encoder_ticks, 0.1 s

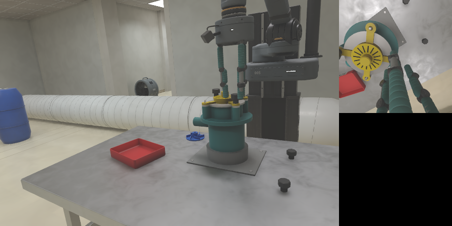R joints -30 42 29 95 -18 66 140, 569 1 993, -1 0 -100, -18 98 0, 42. Torso joints 777. Camera 1204 192 1104, -81 -54 -23, -54 84 -9
1709,2520,2376,3129,1843,2803,3641,42,777

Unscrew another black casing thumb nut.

1703,2528,2382,3131,1846,2794,3677,42,777
